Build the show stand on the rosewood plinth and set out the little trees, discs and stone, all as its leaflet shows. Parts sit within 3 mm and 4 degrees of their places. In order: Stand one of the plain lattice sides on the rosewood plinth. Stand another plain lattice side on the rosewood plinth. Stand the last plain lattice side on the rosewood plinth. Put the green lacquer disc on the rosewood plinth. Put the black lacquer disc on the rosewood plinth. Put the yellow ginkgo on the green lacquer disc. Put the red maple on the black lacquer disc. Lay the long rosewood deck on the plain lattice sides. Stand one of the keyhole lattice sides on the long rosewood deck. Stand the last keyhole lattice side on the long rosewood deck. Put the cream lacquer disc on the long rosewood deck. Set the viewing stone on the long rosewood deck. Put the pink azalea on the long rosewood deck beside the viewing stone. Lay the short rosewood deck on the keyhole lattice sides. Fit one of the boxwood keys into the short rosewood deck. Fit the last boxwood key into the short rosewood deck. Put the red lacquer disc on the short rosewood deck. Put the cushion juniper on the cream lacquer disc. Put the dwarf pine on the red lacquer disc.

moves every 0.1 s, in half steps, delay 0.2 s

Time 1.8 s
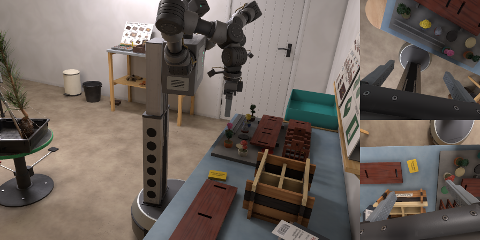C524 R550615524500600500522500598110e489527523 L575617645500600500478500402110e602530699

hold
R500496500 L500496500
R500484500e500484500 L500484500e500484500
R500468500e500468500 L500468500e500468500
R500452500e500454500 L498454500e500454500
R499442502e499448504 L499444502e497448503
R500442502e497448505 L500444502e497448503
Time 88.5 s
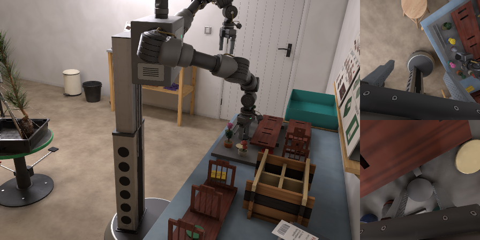C524 R590683602500600500436500423056e561582559 L568585680500600500535500406110e539508734

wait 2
R498488500
R498472499
R496446491
R490430478
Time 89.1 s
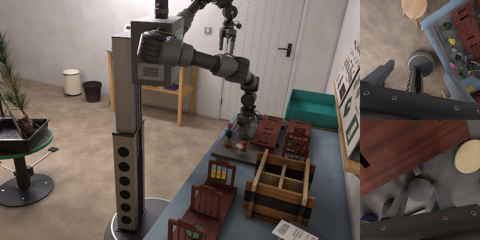C524 R590681602501600500436500423056e562580558 L568585680500600500535500406110e539508734

R479424452e521438422
R469428427e518438400
R462432409e512444387
R460436407e502452388
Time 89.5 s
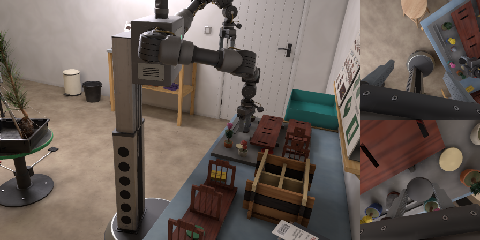C524 R587667594501600500436501423056e566569544 L568585680500600500535500406110e539508734

R459438403e497454391
R459444403e487450394
R457450404
R456452400
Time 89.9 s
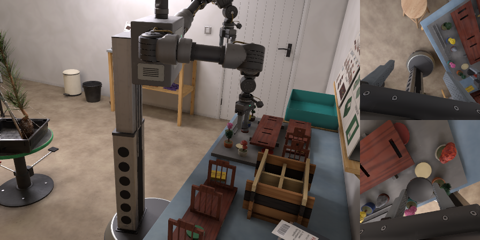C524 R578654574501600500436501423056e565560523 L568585680500600500535500406110e539508734

R455456396
R457458395500500502500
R455458396
R455464396e446456402
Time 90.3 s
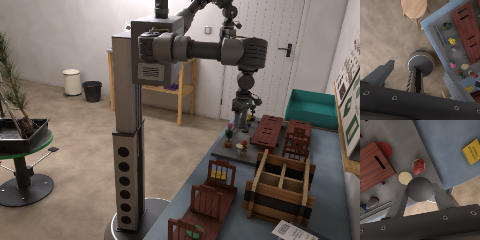C524 R570645554501600500436501423056e559552502 L568585680500600500535500406110e539508734

R452476395e441454408
R454490392e432468406
R453498390e427490407
R453504388e415500402
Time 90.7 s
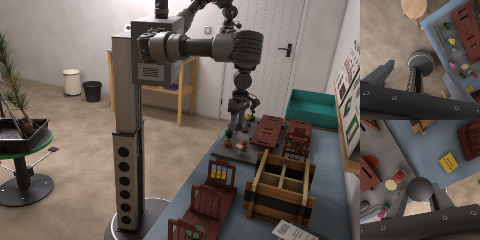C524 R562641536501600500436501423056e548545483 L568585680500600500535500406110e539508734

R453502390
R451506389
R454502392
R452506393
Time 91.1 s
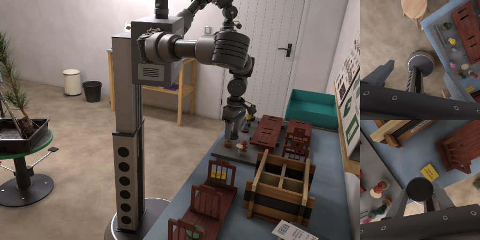C524 R552641511501600501436501423056e530545464 L568585680500600500535500406110e539508734

R454512392
R454518394
R454524392
R454530394
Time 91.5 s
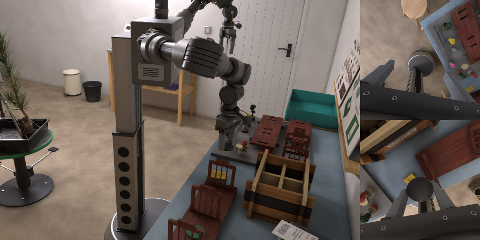C524 R543644491500600501436501423056e508550451 L568585680500600500535500406110e539508734

R459548405
R467570420
R477590442
R486598460
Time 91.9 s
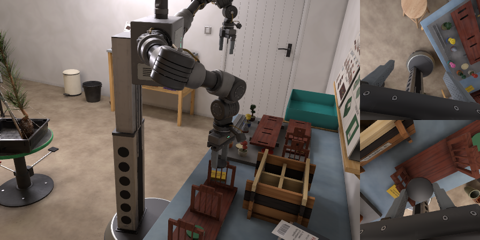C524 R535655473500600501436500423056e490556445 L568585680500600500535500406110e539508734

R492590477
R495574489
R497552497e509528504
R498532500
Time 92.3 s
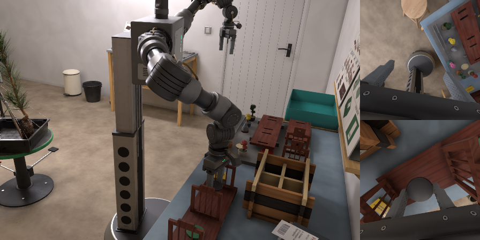C524 R533672468500600500436500423056e491563446 L568585680500600500535500406110e539508734

R500514500
hold
hold
R500500502
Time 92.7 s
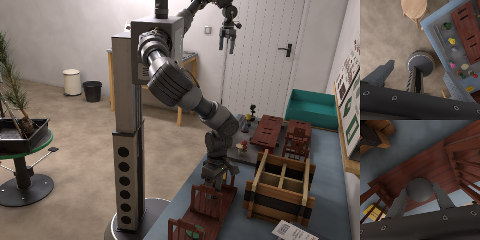C524 R533675468500600500436500423056e491565446 L568585680500600500535500406110e539508734

hold
hold
hold
R500500502
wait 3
R500510500
R500522500
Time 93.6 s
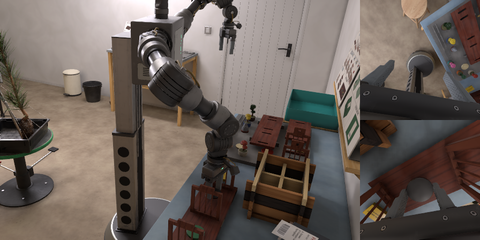C524 R533675468500600500436500423056e492565446 L568585680500600500535500406110e539508734

R500530498
R500532498
R500524498498500499500
R500516500
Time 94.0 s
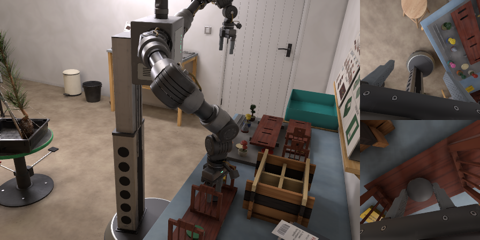C524 R533680468500600500436500423056e494568447 L568585680500600500535500406110e539508734

R500506500
hold
hold
R500500500500500500514
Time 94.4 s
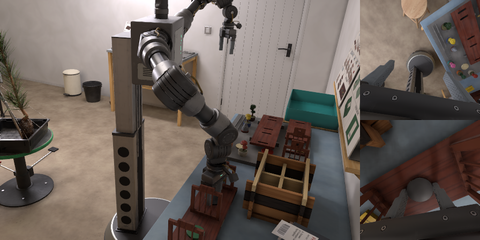C524 R533682468501600499436500423056e494569447 L568585680500600500535500406110e539508734

hold
hold
hold
hold
hold
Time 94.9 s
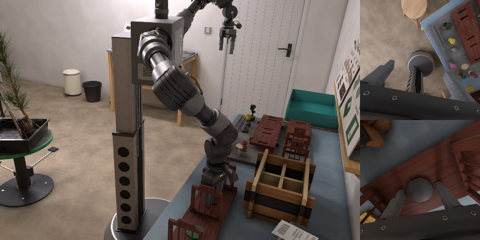C524 R533682468501600499436500423070e494569447 L568585680500600500535500406110e539508734

R500488500
R500472500
R500450500
R500434502502500501500
R501418506502498501500
R507410511500496502494
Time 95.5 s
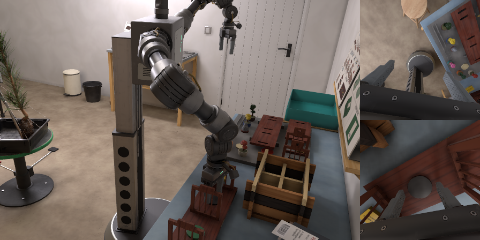C524 R533673468501600500436500423070e491565446 L568585680500600500535500406110e539508734

R515400519500494502500
R524398529500492502500e512460499
R539408548500488502500
R552426565500482500500
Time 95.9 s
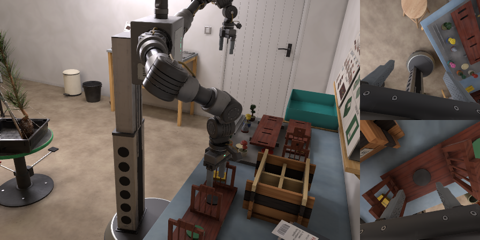C524 R535657471500600500438501421064e488559445 L568585680500600500535500406110e539508734

R564448581500478500500
R572464589500474500500
R573478593500474502500e620472550
R573484593500474502500e621460560
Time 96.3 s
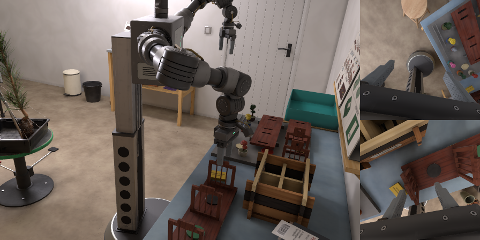C524 R547643486501600500450500413064e504553449 L568585680500600500535500406110e539508734

R573488591500474500500e611464564
R573494593500474500500
R573498593500474500500
R573504593500474500500
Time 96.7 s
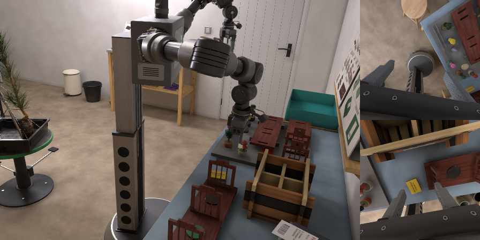C524 R560641502500600500465500406064e526547462 L568585680500600500535500406110e539508734

R573506591500474500500
R573506593502474500500
R573510593501474498500e572502589
R570518589500476498500
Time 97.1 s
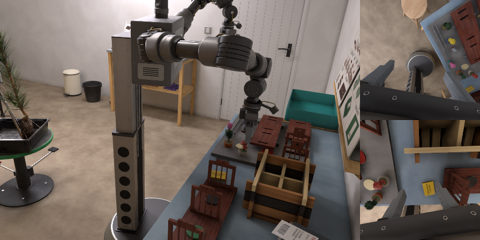C524 R574641520499600500482500402064e544548478 L568585680500600500535500406110e539508734

R564536579500478498500
R555556569500480500500
R539568548502486500500
R526564530501492498500
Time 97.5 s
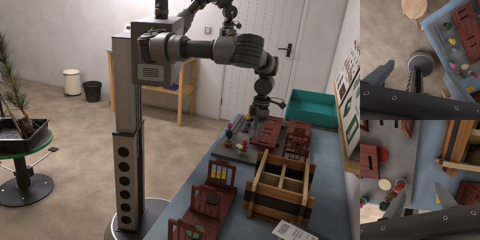C524 R588647537500600500498500400064e556552495 L568585680500600500535500406110e538508734

R514548515500496498500
R506530507
R500514502
R500506500
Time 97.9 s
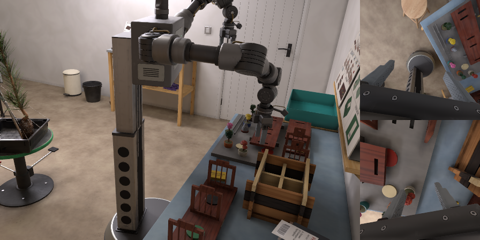C524 R593658543500600500504500400064e559559502 L568585680500600500535500406110e539508734

R500500500
hold
hold
hold
B500500501
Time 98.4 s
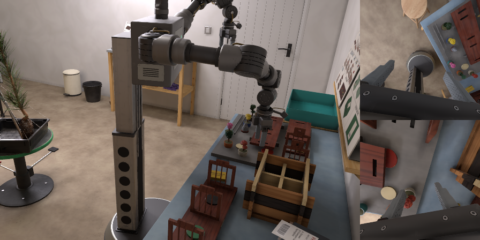C524 R593659543500600500504500400064e559560502 L568585680500600500535500406110e539508734

B500500506
B500500517
B500500531
R501500504500498500500 L499500504 B500500544
B500500555
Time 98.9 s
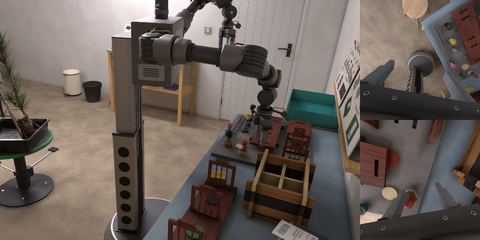C524 R596659548500600500508500400064e564560506 L565585684500600500539500408110e533508737

R500498506 L497500505 B500500565
L497500503 B500500572
B500500577
B500500580
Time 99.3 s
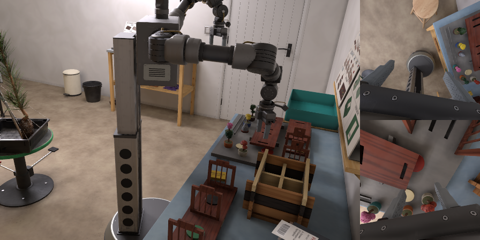C524 R603659569500600500524500403064e580560525 L552585699500600500553500415110e508509747

R500500500 B500500581
B500500580
B500500576
B500500572
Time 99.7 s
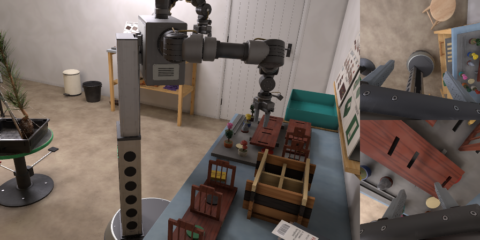C524 R608659601500600500545500411064e595560554 L528585716500600500571500429110e475509753

B500500565
B500500555
B500500544
R501500496 B500500531
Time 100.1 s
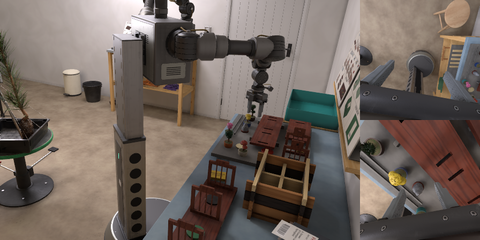C524 R605659632500600500563500423064e602560579 L503585727500600500584500446110e447509753

L503500497 B500500518
R503500495
L505498497
R501500498
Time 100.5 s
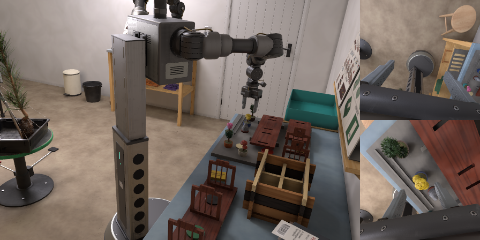C524 R603659641500600500568500427064e604560588 L495585729500600500587499451110e438509751

hold
hold
hold
R500510498500502500500
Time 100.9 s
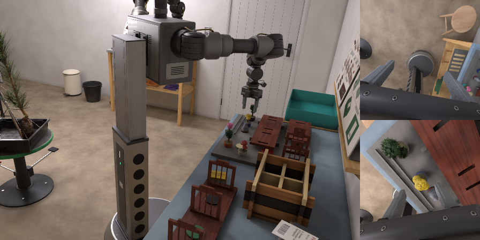C524 R603659640500600500568500427064e604560587 L496585729500600500587500451110e438508751

R499522496500504500500
R499536494500504500500
R497542495500504500500
R497544497
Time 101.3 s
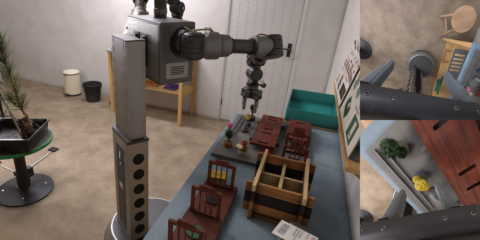C524 R603661640500600500567500425064e604562587 L496585729500600500587500451110e439508751

R500542500
R500540500
R500540498
R500540500
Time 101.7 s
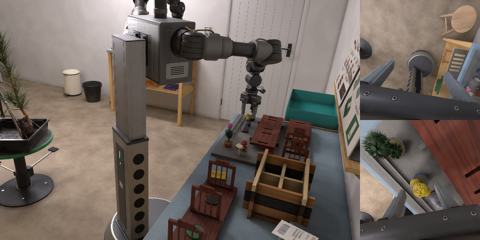C524 R603670639500600500566500425064e603568588 L496585729500600500587500451110e439508751

R500540500
R500532500
R500524500
hold
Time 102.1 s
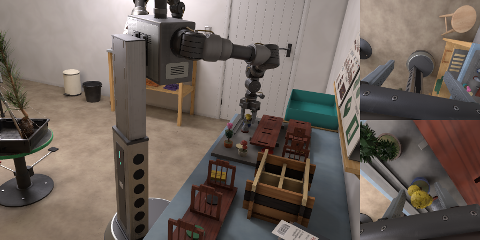C524 R603679639500600500566500425064e602574590 L496585729500600500587500451110e439508751

hold
hold
R500500498500500500460
R500500500500500500460
R500500500500500500460
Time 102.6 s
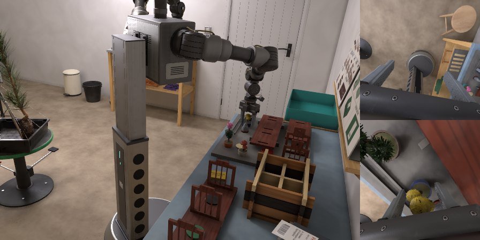C524 R603680639500600500566500425064e601575590 L496585729500600500587500451110e439508751

R500500500500500500460
R500500500500500500460
R500500498500500500490
R500500498500500500490
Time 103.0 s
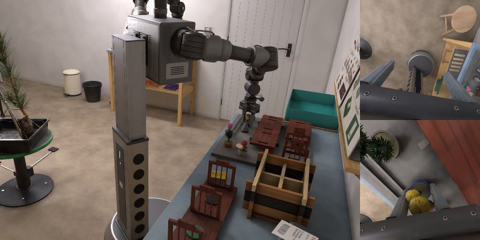C524 R603680639500600500566500425043e601575590 L496585729500600500587500451110e439508751

R500500500500500500490
R500500500
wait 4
R500486500
R501470498500502500500
R505442486500510500500
R507422471500518500500
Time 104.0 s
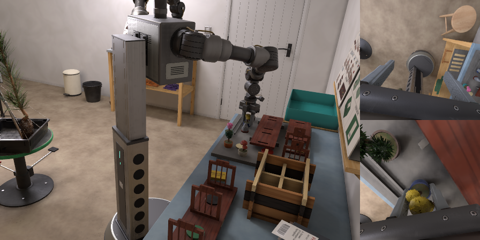C524 R603679639500600500566500425043e602573589 L496585729500600500587500451110e439508751

R513412453500528500500
R516418440500536502500e522440432
R518434433500540502500e519452429
R518448433500540502500
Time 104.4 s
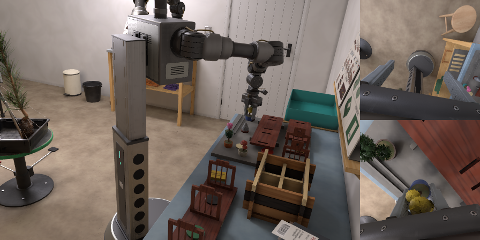C524 R605664633501600500554500416043e606563578 L496585729500600500587500451110e439508751

R518460433498540500500
R518462433498542500500
R518466433500542500500
R518466433500542500500
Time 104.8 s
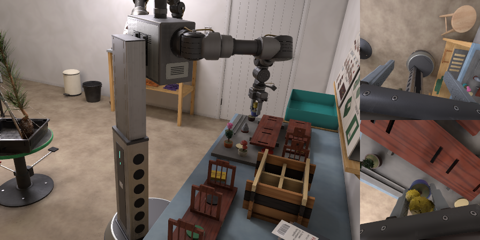C524 R608654620500600500530500404043e608557564 L496585729500600500587500451110e439508751

R518470433500540500500
R518472433500540500500
R518474433500540500500e492480436
R519474435498540500500e491466442
